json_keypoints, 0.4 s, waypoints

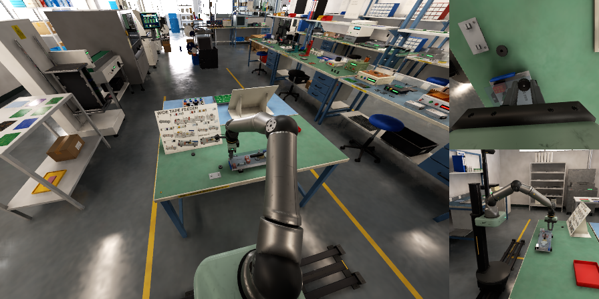R 659 -54 870, 0 0 -100, 99 -17 0, 24. Base. Camera 12 132 1567, 70 -16 -70, -22 -98 0
{"arm": {"points": [659.0, -54.1, 990.0, 637.3, -50.1, 869.9, 681.2, -57.6, 870.0]}, "base": [0.0, 0.0, 0.000]}

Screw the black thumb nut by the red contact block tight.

{"arm": {"points": [658.7, -53.9, 988.9, 654.1, -45.1, 868.9, 664.1, -62.6, 869.0]}, "base": [0.0, -0.2, 0.000]}
